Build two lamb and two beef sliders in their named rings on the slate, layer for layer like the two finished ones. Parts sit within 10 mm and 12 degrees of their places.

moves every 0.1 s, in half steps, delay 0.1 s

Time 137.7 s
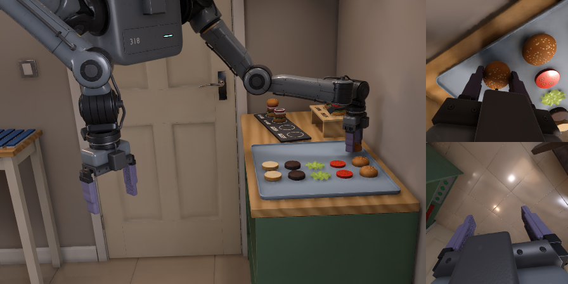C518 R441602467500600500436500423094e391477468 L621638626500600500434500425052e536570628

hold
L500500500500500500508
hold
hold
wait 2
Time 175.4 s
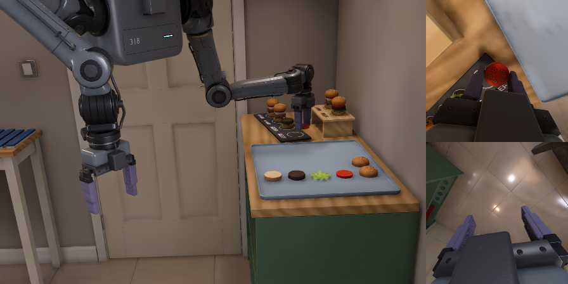C518 R441602467500600500436500423094e391477468 L584631677500600500431500428048e501586658

L477492601502496501500e503494524
L477494601500494500500e507492524
L478496595500494500500
L481498585502496501500
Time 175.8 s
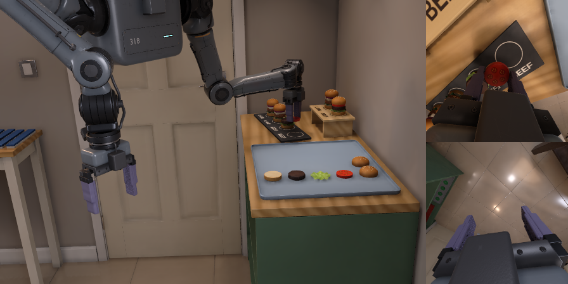C518 R441602468500600500436500423094e391477468 L578629700500600499433500425048e501585663

L483504570502496501500
L487512554500494500500
L493518530
L500518509
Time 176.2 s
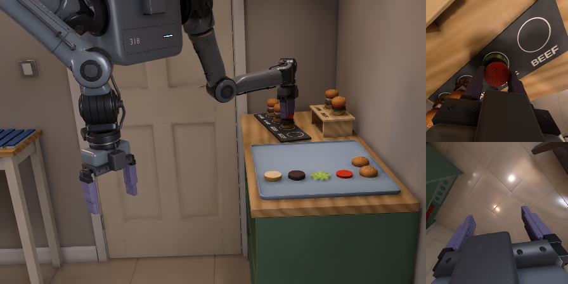C518 R441602468500600500436500423094e391477468 L575631714500600499436499423048e504584665

L500512500503500499500
hold
hold
hold
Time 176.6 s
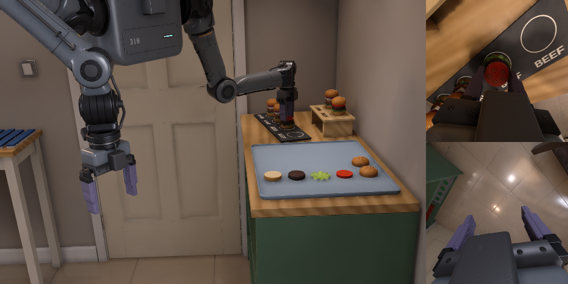C518 R441602467500600500436500423094e391477468 L575633714500600500436500423048e505584664

hold
hold
L500500500500500500521
hold
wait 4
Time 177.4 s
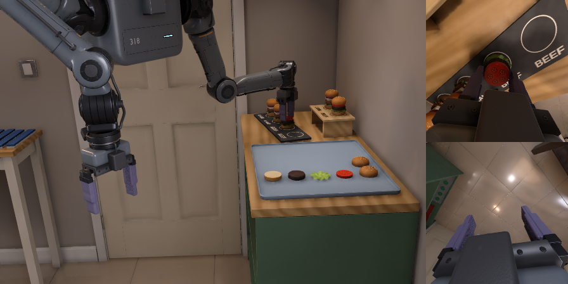C518 R441602467500600500436500423094e391477468 L575633714500600500436500423059e505584664

hold
hold
L501492498
L503480495
L508476477
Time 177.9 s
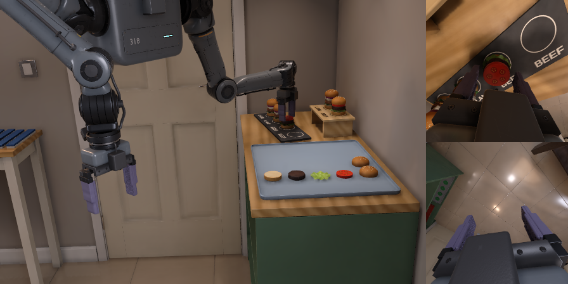C518 R441602467500600500436500423094e391477468 L575632714500600500436500423069e505584664

L515480447500502500500
L520490417500504500500
L525500404500504500500
L527506399497504501500
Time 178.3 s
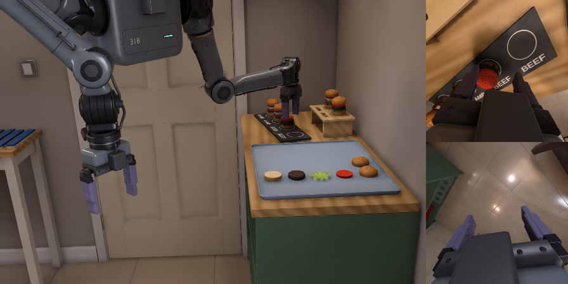C518 R441602468500600500436500423094e391477468 L578628703500600501435501424069e502584664

L528508397497504501500e506502485
L529508400500504500500
L531508401500504500500
L534508400498504499500
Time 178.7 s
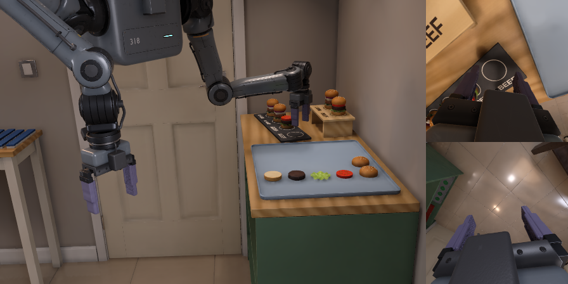C518 R441602468500600500436500423094e391477468 L584629681500600501433500426069e502585661

L536508399498504499500
L540508401500506500500
L541506404
L542506405498504499500
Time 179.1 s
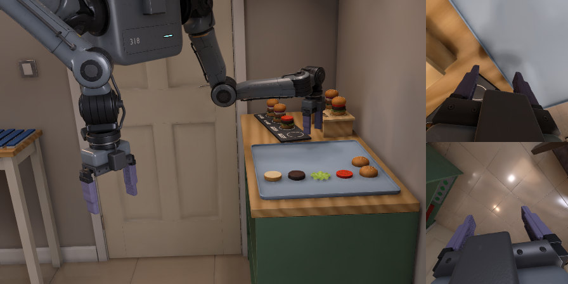C518 R441602467500600500436500423094e391477468 L593632658499600501430500429069e508585655

L545508404498504499500
L545508404498504499500
L547506405498504499500
L549508409500504500500
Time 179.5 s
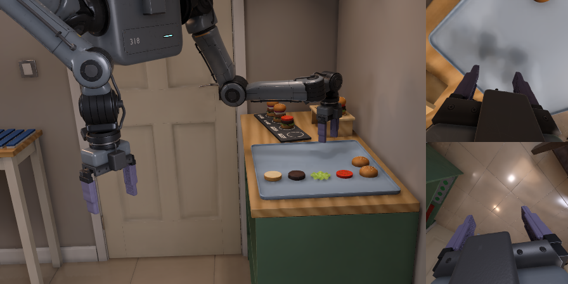C518 R441602467500600500436500423094e391477468 L603633637500600500428500431069e517583644

L550508407500504500500e557466433
L549506409498504499500
L550506411498504499500
L542506427
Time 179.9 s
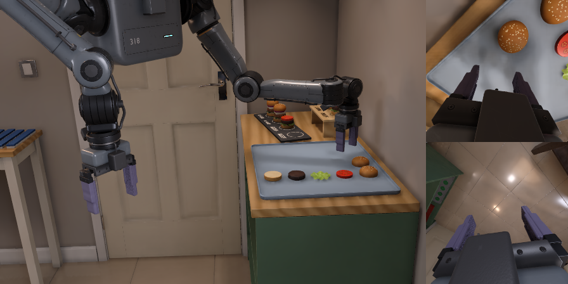C518 R441602467500600500436500423094e391477468 L614635616499600500426500433069e530575630

L529502447501502498500
L515502472
L506502489
hold
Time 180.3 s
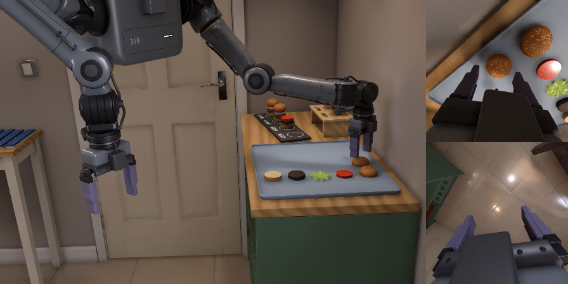C518 R441602467500600500436500423094e391477468 L621636604500600500425500434069e537568621

hold
hold
hold
L498528499499500502497
L496552498499498502496
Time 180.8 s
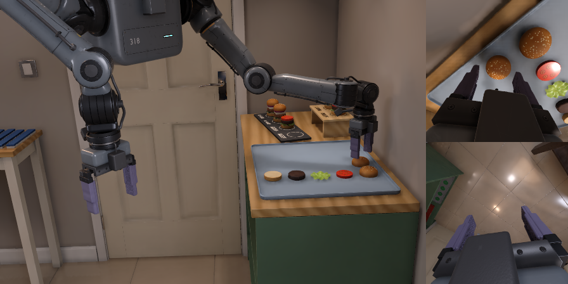C518 R441602468500600500436500423094e391477468 L621638604500600500425500434069e537567620

L496542498
L498520499
L500508500
L500502500500500500497
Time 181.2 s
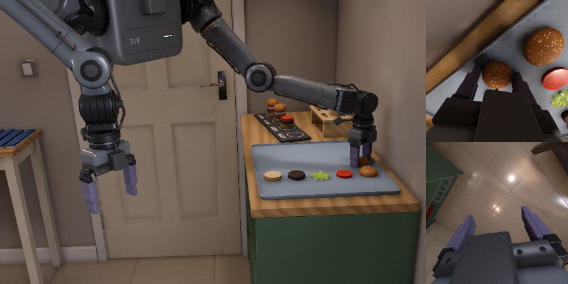C518 R441602468500600500436500423094e391477468 L621644604499600500425499433065e538566619

hold
L500500500500502500497
hold
L500500500500500500497
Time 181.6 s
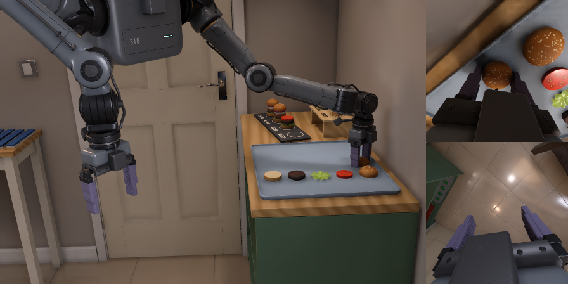C518 R441602467500600500436500423094e391477468 L621645604499600500425499434059e538566619

hold
L500500500500500500497
hold
L500498500
L500484500
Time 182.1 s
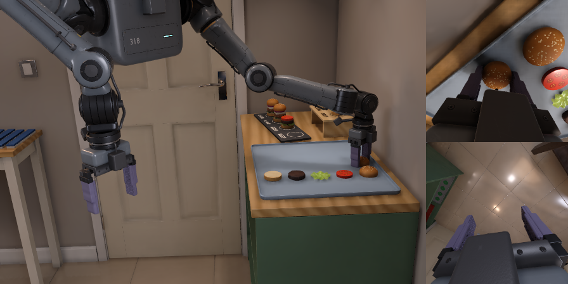C518 R441602468500600500436500423094e391477468 L621645604499600500425499434055e538566619

L500470500500500500497
L500464500500500500496
L500464500500500500508
L500476500500500500508
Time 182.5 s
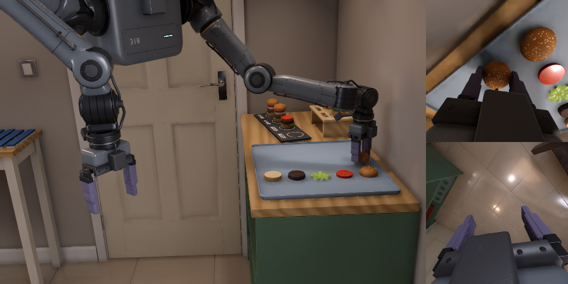C518 R441602467500600500436500423094e391477468 L621639604500600500425500434053e537568620

hold
L500500500500500500508
hold
hold
L500500500500500500508
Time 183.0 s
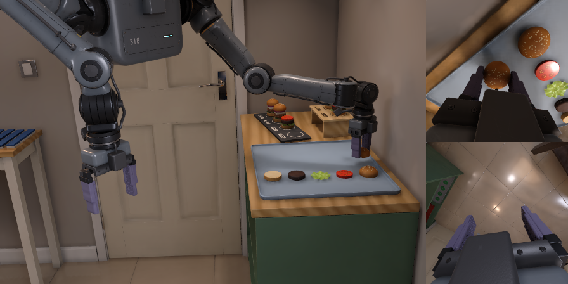C518 R441602467500600500436500423094e391477468 L621636603500600500425500434051e537568620

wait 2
L494498519
L483496543500500500508
L471494571500498500500
L463492589500496500500
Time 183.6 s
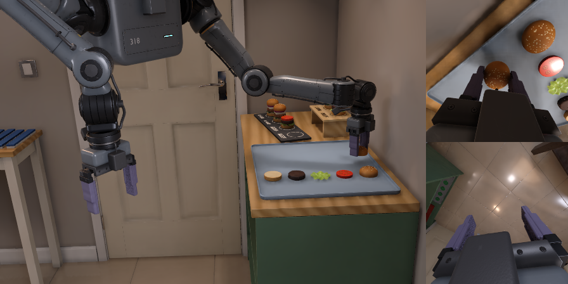C518 R441602467500600500436500423094e391477468 L619635608500600500425500434049e534571624

L460492599500494500500
L461492602500494500508
L460492599500496500500
L459492601501496503500e466516559
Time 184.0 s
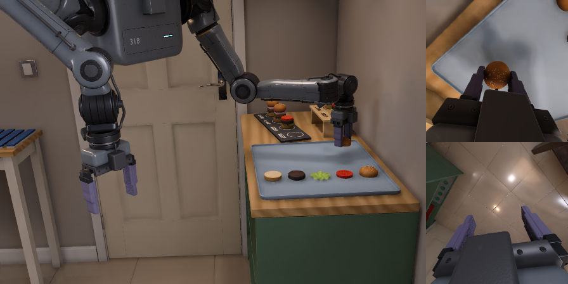C518 R441602468500600500436500423094e391477468 L609633632501600499428500431048e522581641

L459492601501494503500e470512556
L462490600500494500500e465512552
L459492601500496500500e465510547
L459492601502496501508
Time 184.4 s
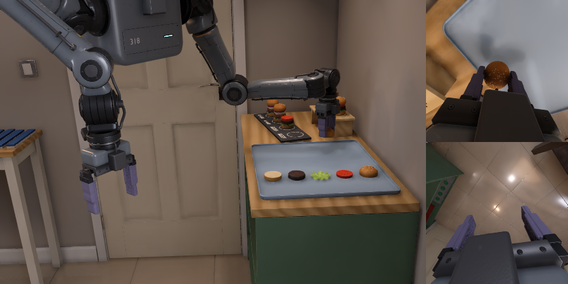C518 R441602467500600500436500423094e391477468 L601631652500600499430500428048e516583650

L462490600502494501500
L460490599
L459492601500496500500
L459492601500494500500
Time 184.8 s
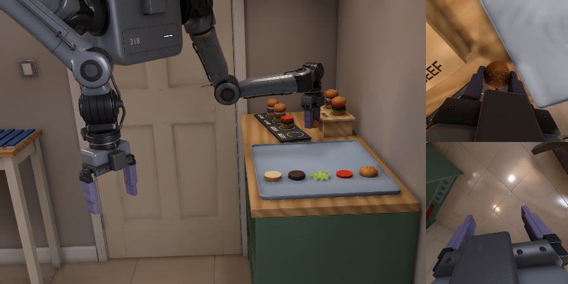C518 R441602467500600500436500423094e391477468 L592629674500600500433500426048e508584658

L460492599
L461492597502496501500
L462492595502494501500
L465496590501494498500
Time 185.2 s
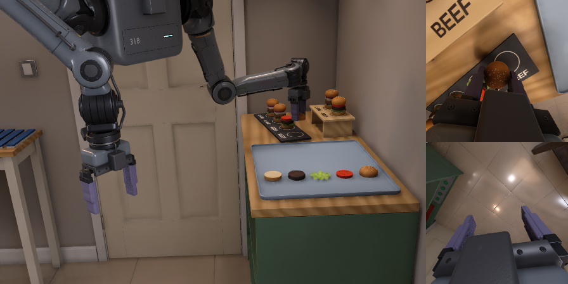C518 R441602467500600500436500423094e391477468 L581627699500600500436499423047e504584664

L471504575501496498500
L477510556502496501500
L487516532
L495520513
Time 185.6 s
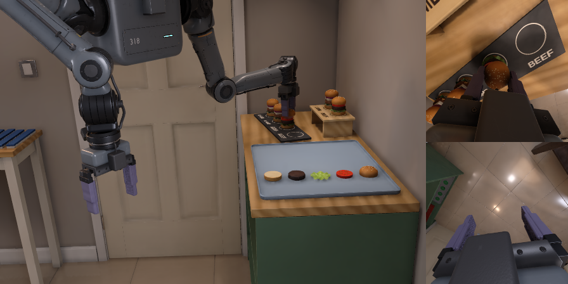C518 R441602467500600500436500423094e391477468 L576628713500600500438500421047e504584666

L497514501
hold
hold
hold
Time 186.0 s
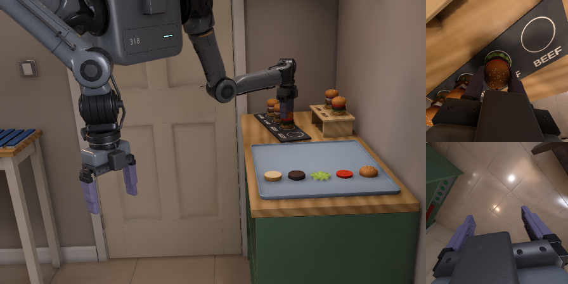C518 R441602467500600500436500423094e391477468 L575631715500600500439500421047e504584665

hold
L501500498500500500521
hold
hold
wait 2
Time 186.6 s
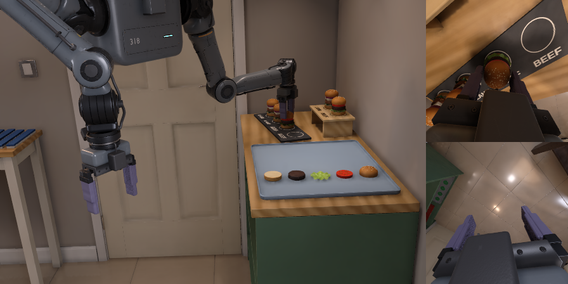C518 R441602467500600500436500423094e391477468 L575631715500600500439500421068e504584665

hold
L500496500
L500480500e499494518
L500462500e494492528
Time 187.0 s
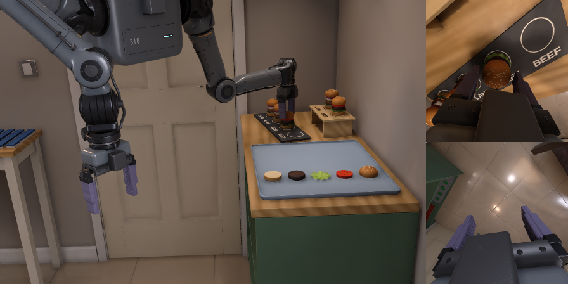C518 R441602467500600500436500423094e391477468 L575630714500600500439500421068e504584665

L498450487500506500500
L492448468500512500500
L482466440499514502500
L478486415497516501500
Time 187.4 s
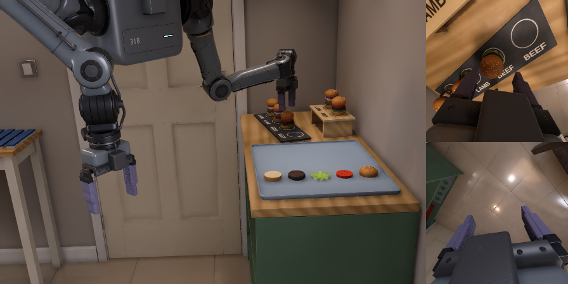C518 R441602468500600500436500423094e391477468 L574619710500600501434501425068e500583670

L475504403498516499500
L475514400500514500500
L473518399499514502500e451508485
L476518398499516502500e457506488
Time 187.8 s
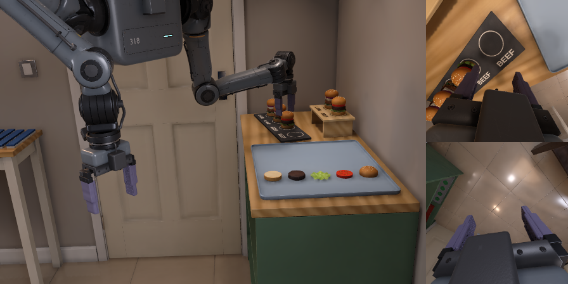C518 R441602467500600500436500423094e391477468 L568620688500600500426500433068e489585666

L476518398498516499500e460504485
L476518398498514499500
L475518400500514500500
L475518400499516502500
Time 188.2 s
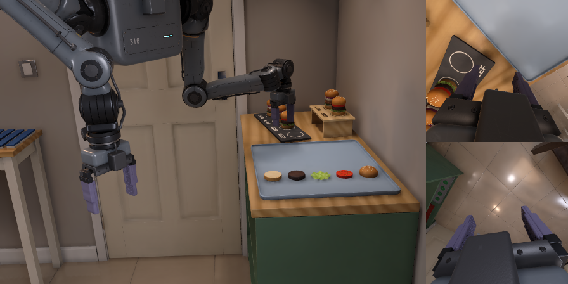C518 R441602467500600500436500423094e391477468 L563624665500600500418500442068e479586664

L475518400497516501500
L476518398498516499500
L476518398500514500500
L475516400500514500500e506498506
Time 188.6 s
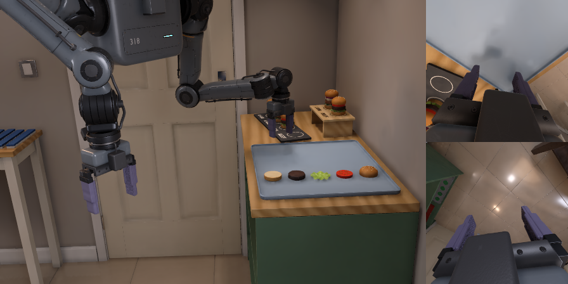C518 R441602467500600500436500423094e391477468 L557628642500600500412500453068e474586663

L476516401498516499500e512500502
L476518398497516501500
L476518398499514502500
L476518398500514500500
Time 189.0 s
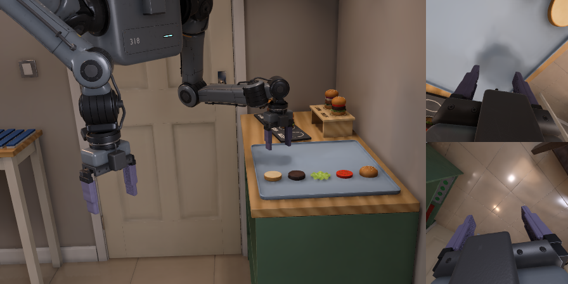C518 R441602467500600500436500423094e391477468 L552632619500600500407500463068e477586664

L476516398498516499500
L475516400497516501500
L475516403499516502500
L479516409500514500500
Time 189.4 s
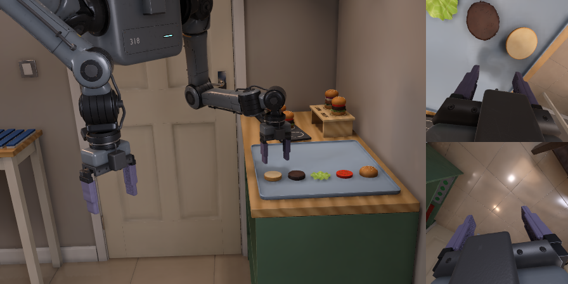C518 R441602467500600500436500423094e391477468 L546636597500600500403500475068e484587659

L483512430498508499500
L488508455
L494504478
hold
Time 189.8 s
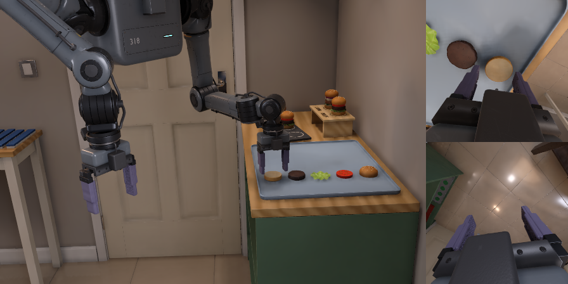C518 R441602467500600500436500423094e391477468 L543639583500600500402500480068e488589652

hold
hold
L497516501500500500497
L496530500500502500496
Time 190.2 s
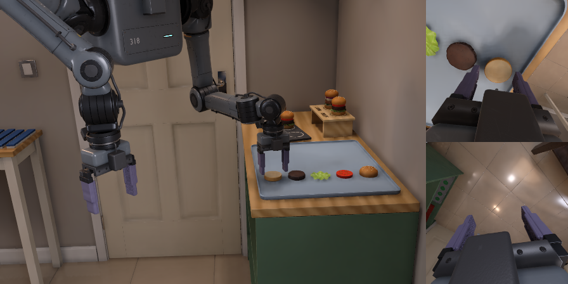C518 R441602468500600500436500423094e391477468 L543639583500600500402500480068e488589651

L496528500
L500516500
L502506501
L500502500500500500497
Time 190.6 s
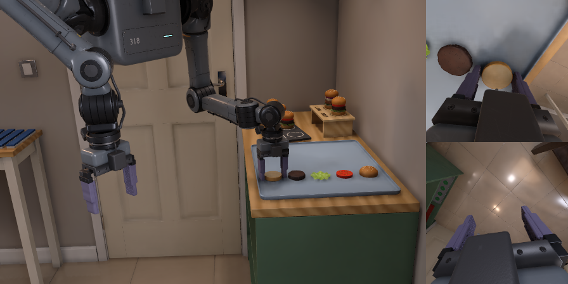C518 R441602467500600500436500423094e391477468 L542644583500600500402500481064e485589650

hold
L500500500500500500497
hold
L500500500500500500497
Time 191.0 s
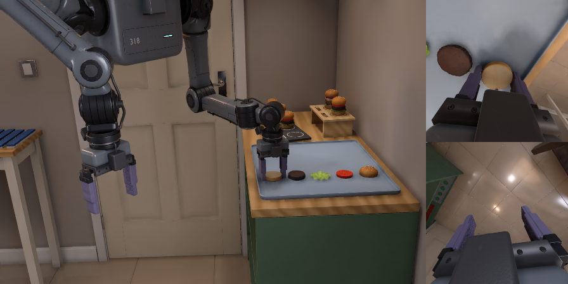C518 R441602467500600500436500423094e391477468 L542644583500600500402500480058e485589649

hold
hold
L500500500500500500497
L500498500
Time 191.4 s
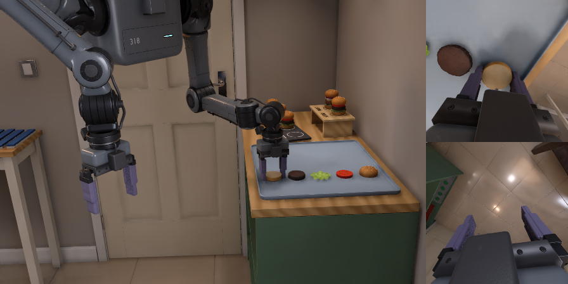C518 R441602467500600500436500423094e391477468 L542644583500600500402500480055e485589649

L500490500
L500482500500500500497
L502476501
L502474501
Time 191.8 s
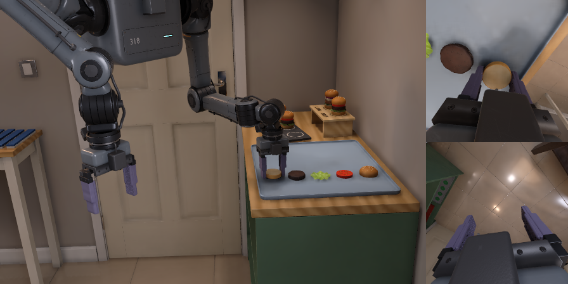C518 R441602467500600500436500423094e391477468 L542641583500600500402500481053e487589651

L500484500
L501494498500500500497
L500500500500500500496
L500500500500500500508
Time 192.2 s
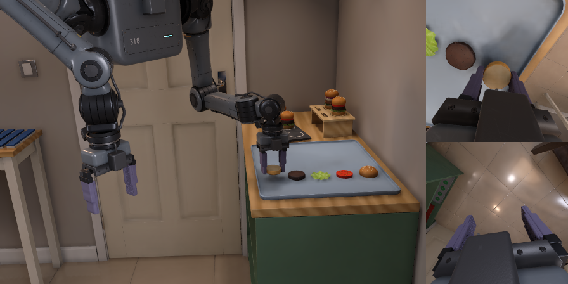C518 R441602467500600500436500423094e391477468 L542639583500600500402500480051e488589652

L501500503500500500508
L507500517
L514500537e495498518
L520500563500498500508
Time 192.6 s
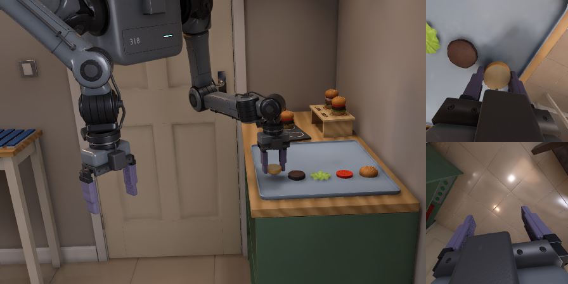C518 R441602467500600500436500423094e391477468 L543639586500600500402500480049e487589652

L529500584502494501500
L534500593502494501500
L534498596501496498500
L534498596501496498500
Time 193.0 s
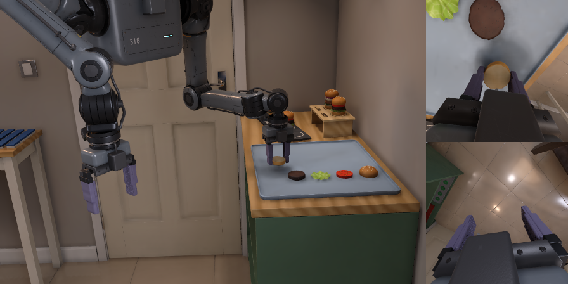C518 R441602468500600500436500423094e391477468 L550638604499600500403499477049e482588657

L534500596501494498500
L534500596503494499500
L534500596502494501500
L536498597
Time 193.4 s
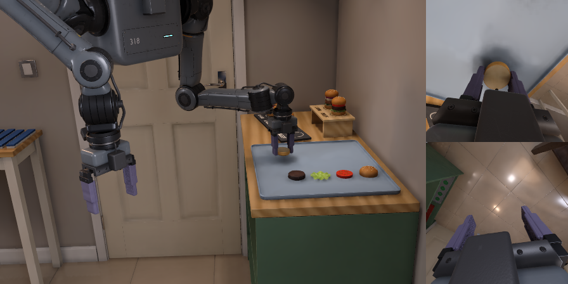C518 R441602467500600500436500423094e391477468 L557638626500600500404500473049e475588656

L534498596501496498500
L534498596501494498500
L534500596502494501500e529504493
L535500594502496501500e538504498
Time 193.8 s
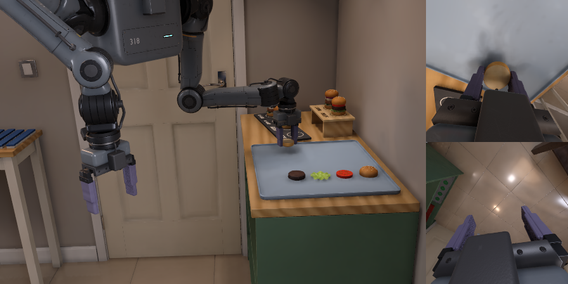C518 R440602467500600500436500423094e391477468 L565638648500600500405500470049e476588651

L536498597501496498500e541502500
L536498597501494498500e546500500
L535498594502494501500
L533500591502496501500
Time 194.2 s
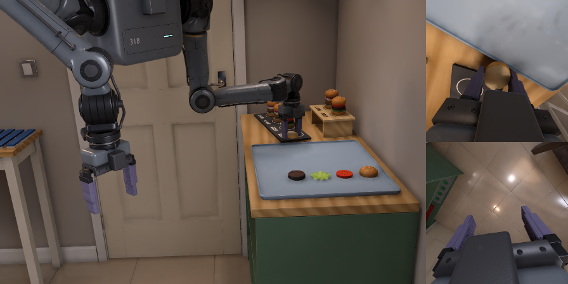C518 R441602468500600500436500423094e391477468 L573638669500600500406500466049e486589650

L529504584501496498500
L523510567501494498500
L519514549
L510518528502498501500
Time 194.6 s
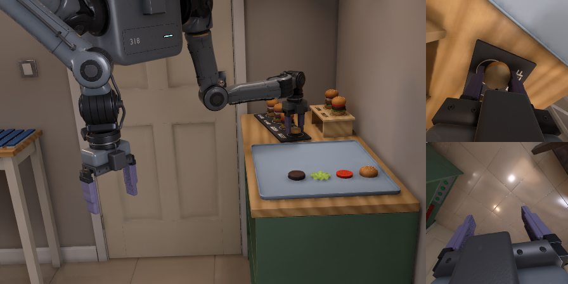C518 R441602468500600500436500423094e391477468 L578639686500600500407500462049e496588652

L503520511
hold
hold
L500500500
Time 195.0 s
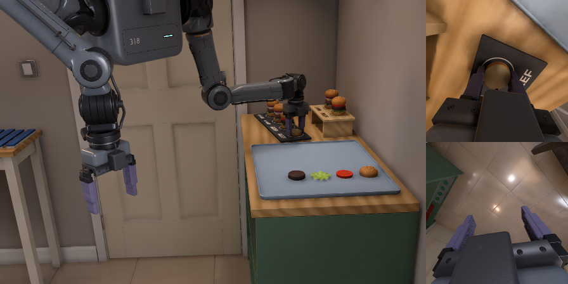C518 R441602467500600500436500423094e391477468 L579642689499600500407500462049e499587652

hold
L500500500500500500523
hold
hold
hold
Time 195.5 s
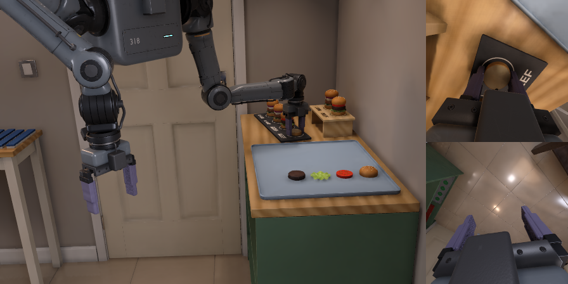C518 R441602467500600500436500423094e391477468 L579642689500600501407500462049e499587651

hold
hold
L500498500
L501484498
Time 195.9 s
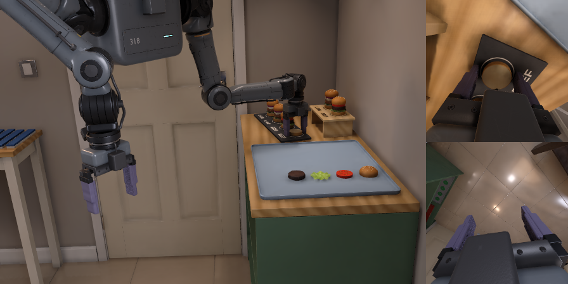C518 R441602467500600500436500423094e391477468 L579642689500600501407500462072e499587651

L502468492
L505466469500498500500
L510472439
L513484414
